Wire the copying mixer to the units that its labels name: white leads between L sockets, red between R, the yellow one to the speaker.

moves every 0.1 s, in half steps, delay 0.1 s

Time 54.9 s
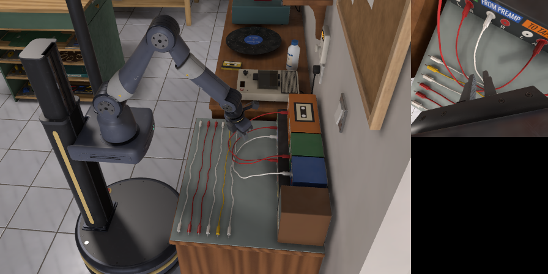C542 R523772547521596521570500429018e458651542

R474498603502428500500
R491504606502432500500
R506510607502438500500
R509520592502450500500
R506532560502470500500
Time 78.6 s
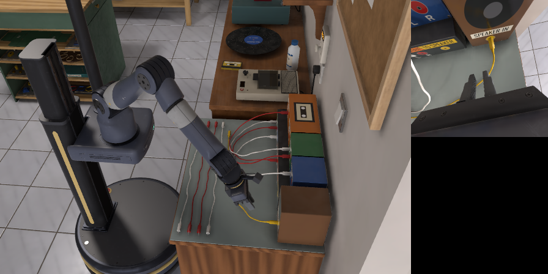C542 R523772464540592501505499400018e453661504

R463498630501450504500
R466498632501446504500
R471500630499444504500
R474500632499442504500
R478498631499442504500
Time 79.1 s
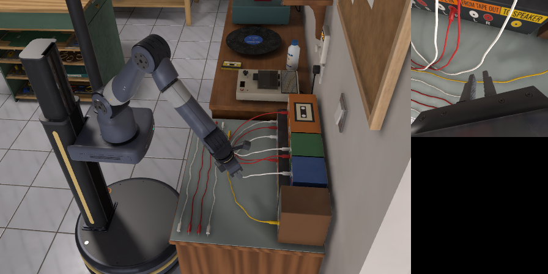C542 R516772495533593517547499412018e451654514

R481498628499444504500
R484500632499444504500
R488498631498444502500
R491498628498446502500
R493500628498450502500
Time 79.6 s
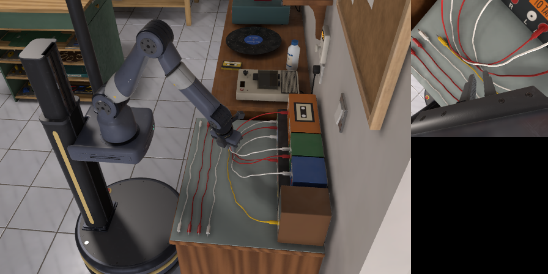C542 R511772534515595529588500452018e454649532

R497502625498452500500
R496508621498456500500
R498518609498464500500
R498530580500478500500
R499530545500488500500
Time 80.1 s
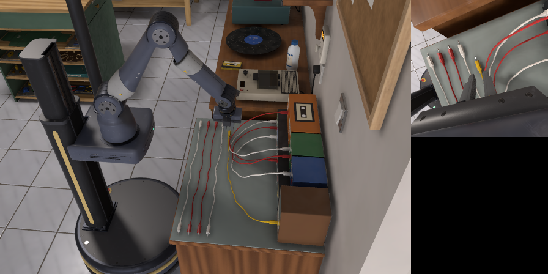C542 R511775562504595530599500485018e458650545

R500516518
hold
hold
hold
hold
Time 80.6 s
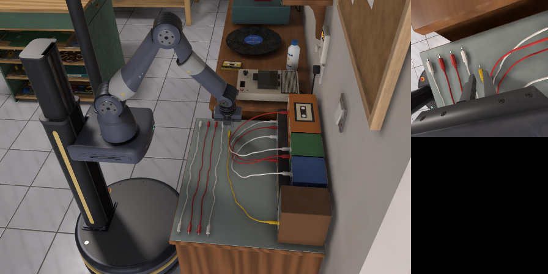C542 R511778566503595530599500488018e461653549

R500498498
R501498496
hold
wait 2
R496530499
R494558499
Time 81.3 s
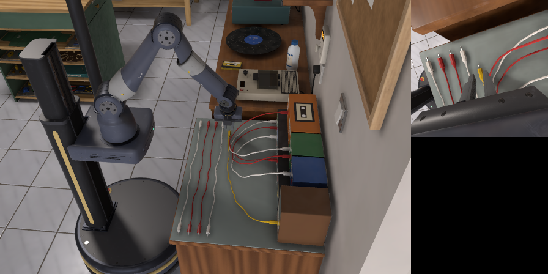C542 R511778565503595530599500488018e461653548

R496550499
R498522500500500500482
R498506498
hold
hold
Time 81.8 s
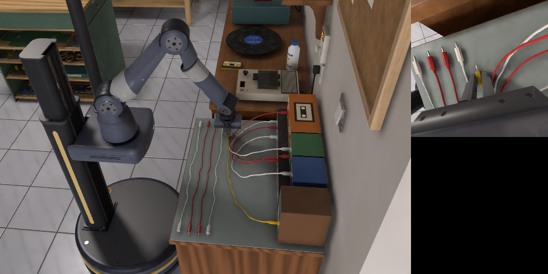C542 R511788565503595530599501488013e467659548

R500494498
R499472494500506500500
R499442486500514500500
R499416465500528500500
R503404442500542500500
